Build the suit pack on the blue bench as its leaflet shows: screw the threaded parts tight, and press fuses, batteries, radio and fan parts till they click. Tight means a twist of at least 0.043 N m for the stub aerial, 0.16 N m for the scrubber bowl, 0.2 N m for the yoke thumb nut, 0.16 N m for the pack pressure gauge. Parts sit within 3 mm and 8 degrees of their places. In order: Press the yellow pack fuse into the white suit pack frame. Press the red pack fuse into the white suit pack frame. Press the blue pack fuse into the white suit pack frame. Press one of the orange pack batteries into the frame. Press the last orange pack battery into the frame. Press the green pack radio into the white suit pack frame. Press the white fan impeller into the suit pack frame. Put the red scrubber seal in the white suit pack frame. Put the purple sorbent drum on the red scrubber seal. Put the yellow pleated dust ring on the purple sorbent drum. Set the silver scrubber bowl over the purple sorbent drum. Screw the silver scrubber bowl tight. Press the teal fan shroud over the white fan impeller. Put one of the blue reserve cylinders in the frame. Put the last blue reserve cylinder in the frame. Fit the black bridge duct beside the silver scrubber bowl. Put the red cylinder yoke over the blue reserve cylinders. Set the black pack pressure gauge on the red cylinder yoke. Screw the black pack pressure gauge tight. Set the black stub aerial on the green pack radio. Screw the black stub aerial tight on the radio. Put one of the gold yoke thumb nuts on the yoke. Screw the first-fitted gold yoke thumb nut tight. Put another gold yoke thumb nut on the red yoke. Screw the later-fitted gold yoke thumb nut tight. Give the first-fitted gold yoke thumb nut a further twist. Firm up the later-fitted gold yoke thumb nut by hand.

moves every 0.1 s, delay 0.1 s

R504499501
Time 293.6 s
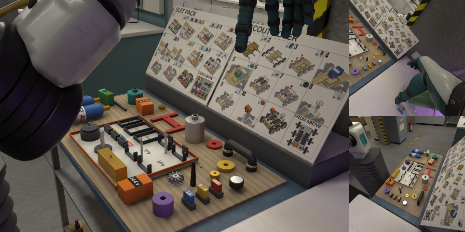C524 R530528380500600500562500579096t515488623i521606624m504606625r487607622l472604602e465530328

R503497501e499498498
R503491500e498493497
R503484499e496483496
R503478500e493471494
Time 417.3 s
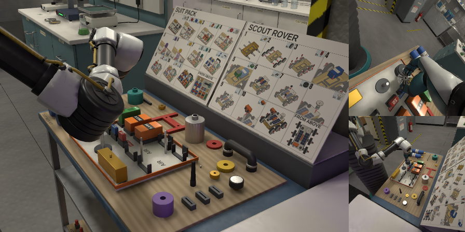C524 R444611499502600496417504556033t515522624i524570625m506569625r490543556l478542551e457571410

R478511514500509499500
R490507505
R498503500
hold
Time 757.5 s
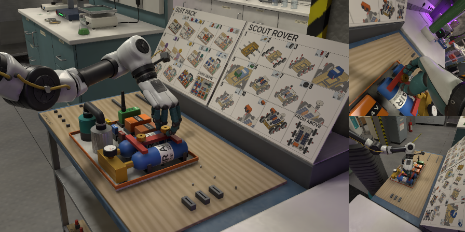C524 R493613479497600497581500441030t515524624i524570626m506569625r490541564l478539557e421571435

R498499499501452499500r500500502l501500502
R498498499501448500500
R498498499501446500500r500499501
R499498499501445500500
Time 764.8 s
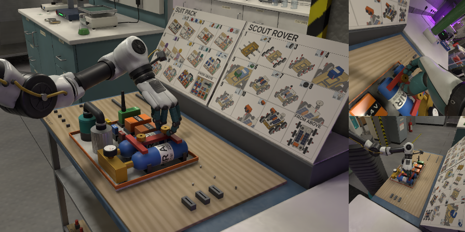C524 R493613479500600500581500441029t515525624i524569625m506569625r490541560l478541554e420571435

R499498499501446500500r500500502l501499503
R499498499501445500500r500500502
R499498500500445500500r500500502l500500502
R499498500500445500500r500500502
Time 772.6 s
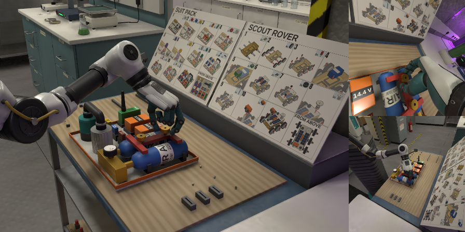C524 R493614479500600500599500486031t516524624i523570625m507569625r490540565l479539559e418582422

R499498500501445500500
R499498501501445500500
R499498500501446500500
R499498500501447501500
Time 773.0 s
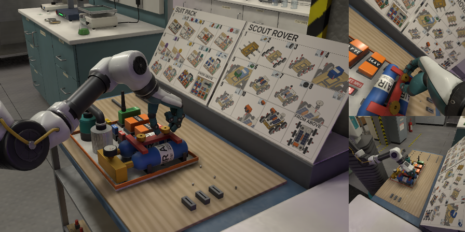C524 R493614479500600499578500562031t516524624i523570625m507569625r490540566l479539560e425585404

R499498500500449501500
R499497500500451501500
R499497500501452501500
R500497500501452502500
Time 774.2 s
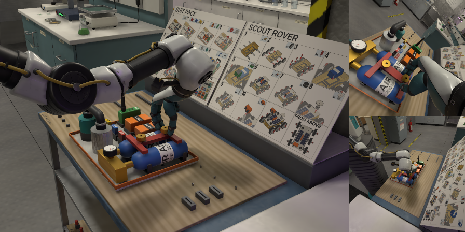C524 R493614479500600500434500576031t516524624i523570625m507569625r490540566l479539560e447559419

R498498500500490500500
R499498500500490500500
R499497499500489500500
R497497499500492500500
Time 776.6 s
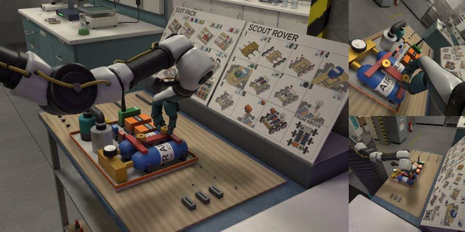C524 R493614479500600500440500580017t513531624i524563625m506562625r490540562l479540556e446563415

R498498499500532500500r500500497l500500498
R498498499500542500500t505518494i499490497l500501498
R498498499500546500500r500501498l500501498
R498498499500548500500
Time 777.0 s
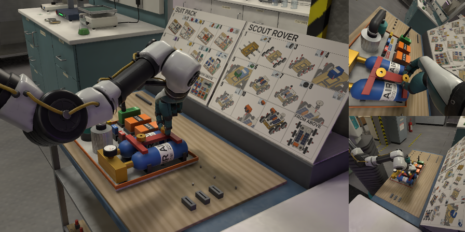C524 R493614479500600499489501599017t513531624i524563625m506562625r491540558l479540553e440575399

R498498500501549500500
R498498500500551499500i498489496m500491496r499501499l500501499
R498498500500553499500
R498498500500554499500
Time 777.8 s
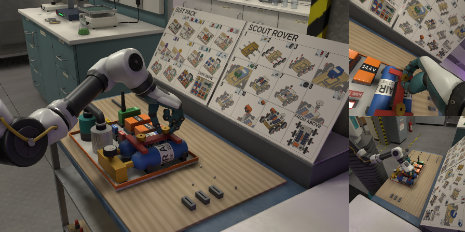C524 R493614479499600501597501525017t515531624i524564625m506562625r490542556l478542551e420585412

R498498500499554500500
R499497500499554500500
R499497500499549500500
R499497500499538500500
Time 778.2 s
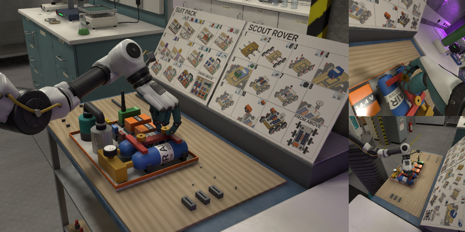C524 R493614479500600501580501440017t515530624i524563625m506561624r490542556l478542551e421571435

R499497500499529500500
R499497500500526500500
R499497499500523500500
R499497499500514500500
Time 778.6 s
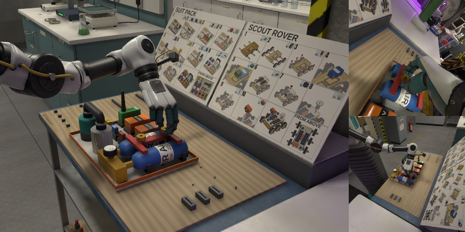C524 R493614479500600500550500413017t515530624i524563625m506561624r490542556l478542551e424560443

Rm500494497r500501499
hold
hold
Rt503513496i499493498m500495498
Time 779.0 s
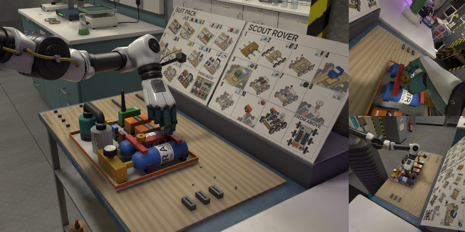C524 R493614479500600500539500408017t514530624i524563625m506561624r490543556l478542551e427553446

R498497499500499499500t501504499i500498499m500499499
R498497499500498499500t500499500i500501500m500501500
R499497499500496500500t500497500i500504500m500503500
R499498499500487500500t500496500i500505500m500505500
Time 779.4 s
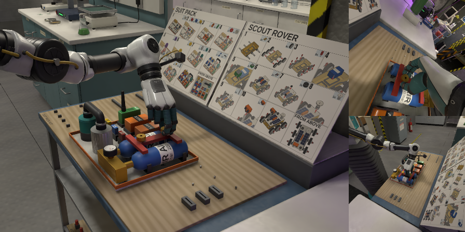C524 R493614479500600500541500409020t514529624i524564625m506563625r490543556l478542551e426555446

R498498499500478500500i500503500m500504500
R497499499500473500500
R498498500500470500500m500502500r500500503l500499504
R498499499500461500500i500501500r500499504l500499503
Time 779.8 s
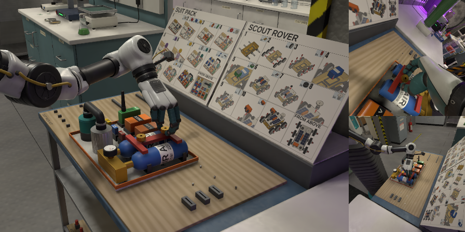C524 R493614479500600500568500427027t514525624i524568625m506567625r490543556l478542551e422566439

R498499499500453500500t501499500m500502500r500498507l501498506
R499499499500448500500r500499504l500499503
R499498499500446500500r500501503l500500503
R499498500501445500500r500500502l500500502
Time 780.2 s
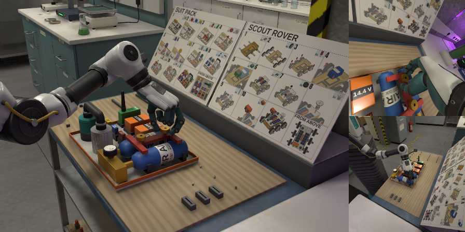C524 R493614479499600499599501488029t515525624i524569625m506569625r490541562l478539557e418581424

R499498500501445500500l501499502
R499498500501445500500l501500501
R498498500501446500500r500499501l500500501
R498498500501446500500r500499501l500500501
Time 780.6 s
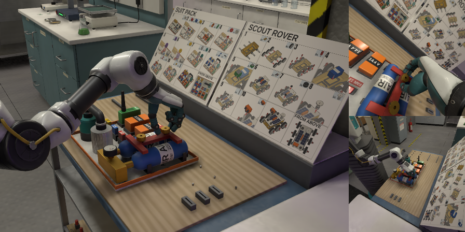C524 R493614479500600499577500564029t515525624i524569625m506569625r490541564l479539559e423585406

R499498500500447501500r500499501
R499498500500450501500r500500501
R499498500501452501500
R499498500501453502500
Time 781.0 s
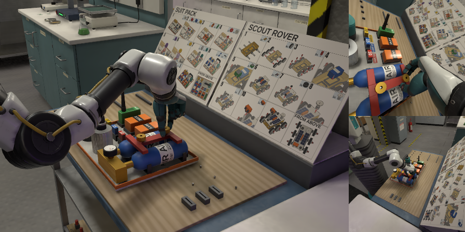C524 R493614479501600499512501599029t515525624i524569625m506569625r490540565l479539560e437579398

R500498500500454502500
R500497500500458501500
R498497500501471501500
R497497500500484500500
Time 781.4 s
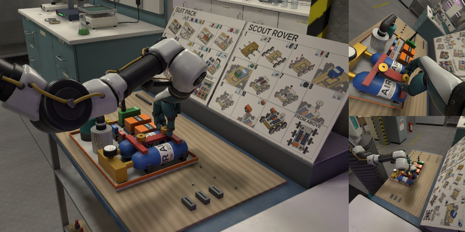C524 R493614479500600500448500586029t515525624i524569625m506569625r490541566l479539560e446565412

R498497499500490500500
R498497498500490500500
R499498499500490500500
R499498500500490500500
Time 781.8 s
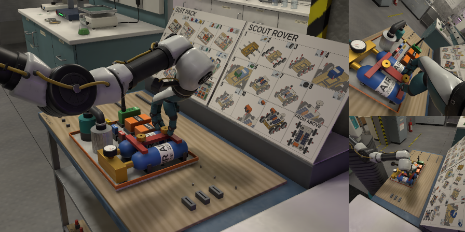C524 R493614479500600500435500576029t515525624i524569625m506569625r490541566l479539560e447560418

R498498500500490500500
R498498499499490500500
R499498499500491500500
R499497500500491499500
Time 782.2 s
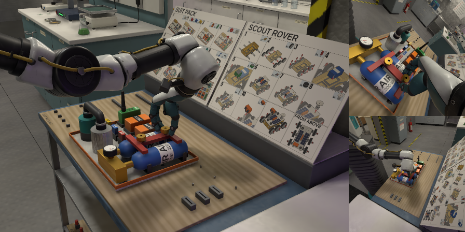C524 R494614479499600500425499566029t515525624i524569625m506569625r490541566l479539560e448552425

R496497499500492499500e506462523
R495496499500495500500e503473515
hold
hold
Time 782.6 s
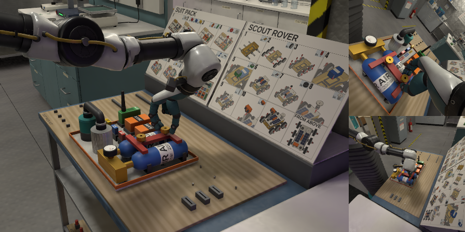C524 R493614480500600500420500560029t515525624i524569625m506569625r490541566l479539560e449542431

hold
hold
Rt500504500i499496500m500497500e500504498
R497498499500501500500
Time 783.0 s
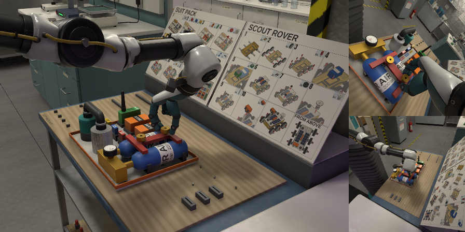C524 R493614479500600500420500560028t515525624i524568625m506569625r490541566l479539560e449543431

R497498498500502500500i500496500m500496500e499512493
R497497498500502500500t500499500i500496500m500496500e498516491
R497498498500502500500i500496500e499512491
R497498499500503500500i500496500m500496500e499510493
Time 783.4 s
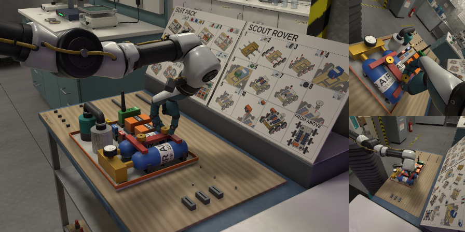C524 R493614479500600500422500562022t515527624i524563625m506564625r490541566l479539560e448548428

R498498499500508499500i499500500m500501500e498521483
R498498498500514499500t500507499i499497499m500499499l500500499
R498498498500517500500t501512497i499495498m500496498r500500497l501500497
R498498498500518500500t501516496i499492498m500493498
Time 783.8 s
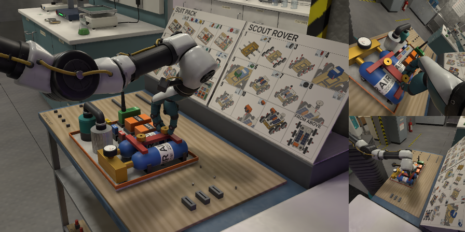C524 R493614479500600500431501573020t515528624i523563625m506564625r490541565l479539559e447557421

R498498499500518500500t502516495i499491497m500491497r500500497l501501497
R498498500501520500500r500500497l501500497
R499498500501529500500l500500498
R499498499500540500500r500500497l500500498
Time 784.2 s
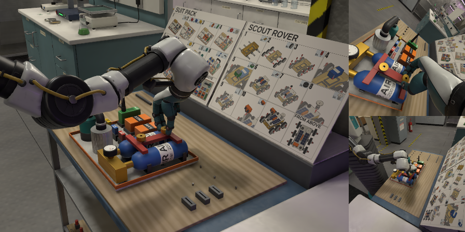C524 R493614479500600500462500593017t515530623i524561625m507563625r491540561l479539555e444569407

R498498499500546500500r500500497l500500498
R498498499500547500500
R498498499500548500500m499491496r499501498l500501498
R498498500500550500500
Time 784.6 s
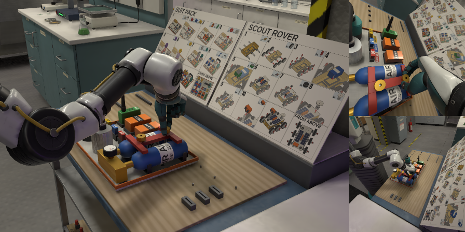C524 R493614479499600500521500598017t515531623i524562625m507564625r491540558l479539553e438577398

R498498499500552499500
R499498499499553499500t503515495r500501499l500501499
R499498499499555500500
R499498499499555500500
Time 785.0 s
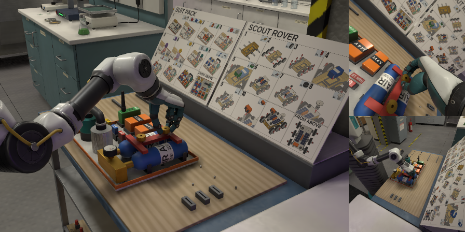C524 R493614479499600501583500556017t516531623i524562625m506564625r490542557l478541551e425585403

R498498499499555500500i498491497r500501499
R498498499498555500500
R498498499498555500500
R498498499499554500500
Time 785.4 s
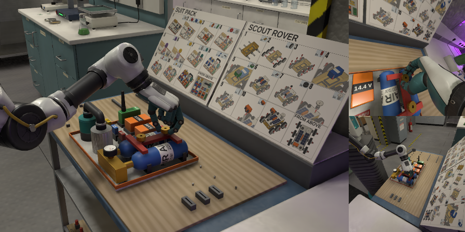C524 R493614479499600501598501479017t517530623i524562625m506563624r490542556l478541551e418582421

R498498499499551500500t500515496
R498497499499540500500
R498498499500531500500
R498498499500526500500
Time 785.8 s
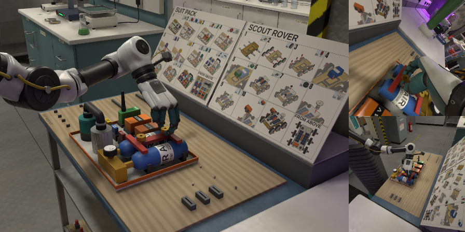C524 R493614479500600500564500423017t517530624i523562625m506563624r490543556l478541551e422568438

R498498499500524500500
R498498499500516500500
Rt499516495
R497497499500501500500
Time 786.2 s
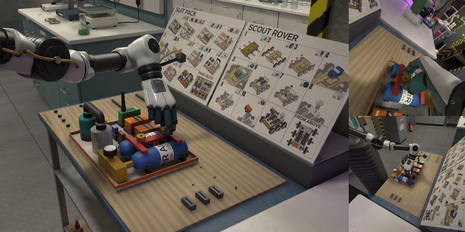C524 R493614479500600500539500408017t516530624i523562625m506563624r490543556l478541551e426554446

hold
Rt500513496i499493498m500494498
Rt500505499i500497499m500498499
R498498499500499500500t500499500i500501500m500501500
R498498499500498500500t500497500i500503500m500503500
R498498499500496500500t500496500i499504500m500504500
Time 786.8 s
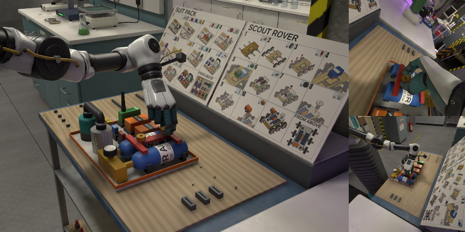C524 R493614479500600500539500408020t516529624i524563625m506564625r490543556l478541551e426554446

R498498499500488500500
R499498499500479500500i500503500r500500501
R498498499500473500500t499499500m500501500r500498503l501498503
R498498499500470499500i501502500m500501500r500498506l500498505
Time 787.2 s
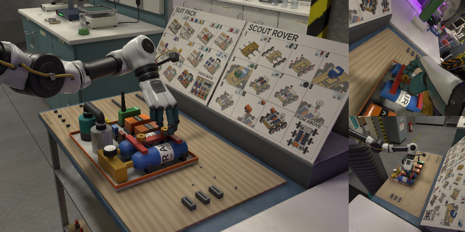C524 R493614479499600500563500423027t516525624i523567625m506568625r490542557l478541552e422566439

R498498499500463499500r500499504
R499499499500453500500
R499499499500447500500t500499500r500500502l501500502
R499498499501446500500
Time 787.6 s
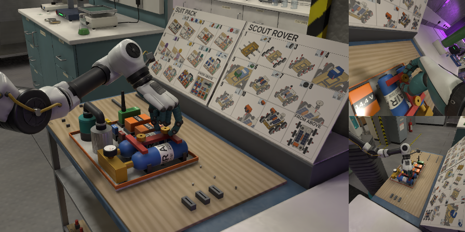C524 R493614479500600500597500477029t515525624i524569625m506568625r490541562l478539556e418580424

R499498500501446500500m500501500r500500502
R499498500500446500500r500500502l500500502
R499498500500445500500r500500502
R499498500501445500500r500500502l500500502
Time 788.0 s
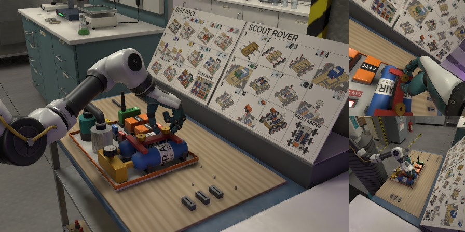C524 R493614479500600499589501545030t515524624i524569625m506569625r490541564l479539558e420585410

R499498500501447501500
R499498500501448501500
R499497501501450501500
R499498500501451501500
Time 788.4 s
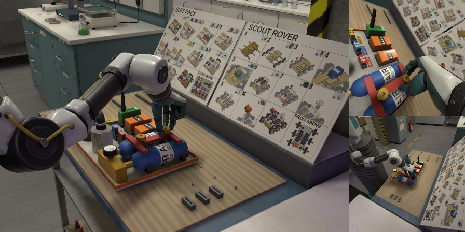C524 R493614479501600499523501597030t515524624i524569625m506569625r490541566l479539560e436579397

R500497500501452501500
R500497500500454501500
R499497500500458501500
R498497500500470501500
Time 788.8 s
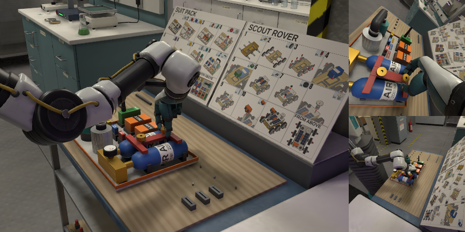C524 R493614479501600499464501593030t515524624i524569625m506569625r490541566l479539560e443571405

R498497500500483501500
R498498499500489500500
R498498499500490500500
R498497499500490500500
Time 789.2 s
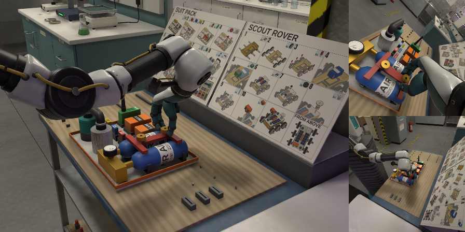C524 R493614479500600500440500580030t515524624i524569625m506569625r490541566l479539560e446563415

R499497500500490500500
R499498500500490500500
R498498500500490500500
R499498499500490500500
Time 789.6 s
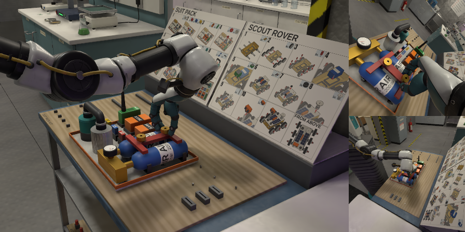C524 R493614479500600500427500569030t515524624i524569625m506569625r490541566l479539560e447555423

R499497499500491499500
R496496499500492499500e505465522
hold
hold
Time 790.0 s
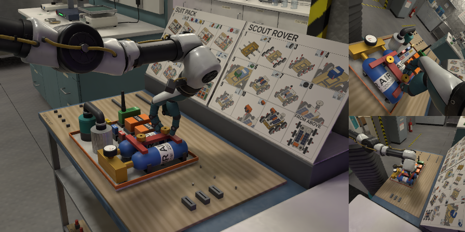C524 R494614480500600500420500561030t515524624i524569625m506569625r490541566l479539560e449545430

R496499497499500500500
hold
hold
hold
hold
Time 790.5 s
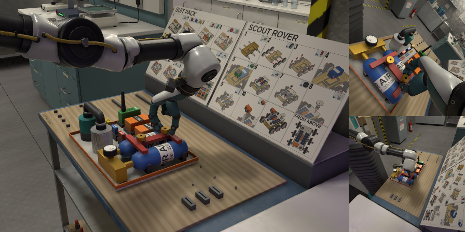C524 R493614479500600500420500560030t515524624i524569625m506569625r490541566l479539560e449542431

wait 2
Rt500504500i500496500m500496500e500508496
R497498499500501500500
R497498498500502500500i500496500
Rt500503500i500496500m500496500
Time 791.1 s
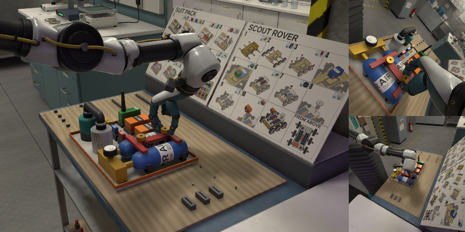C524 R493614479500600499421500561024t515527624i524566625m506567625r490541566l479539560e448545430

R496498498500502500500t500498500i500496500
R497498499500503500500i500498500m500496500
R498498498500509500500i499501500m500496500
R498498498500515499500
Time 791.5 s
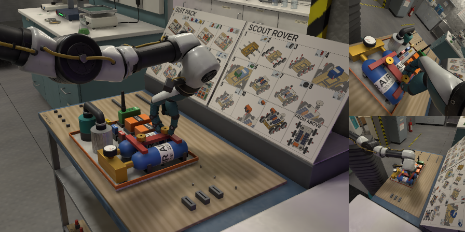C524 R493614480500600500423500563022t515526624i524563625m506563625r490541566l479539560e448550427

R498498498500518500500t500501500i499499500m500501500
R498498498501518500500t500508499i500495499m500497499r500500499l500500499
R498498499501519500500t501516496i499491498m500493497r500500497l501500497
R498499499500521500500t502519495i499490497m500490496
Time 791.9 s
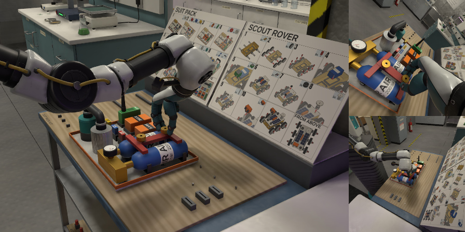C524 R493614479500600500440500580021t515527624i523563625m506563625r490541565l479539559e446562416

R499499499500531500500r500500497l501501497
R499498499500542500500m499489496r500500497l501500497
R498498499500547500500t503518494i498491497l500500498
R499499499500548499500m499488495r500500497l500500498
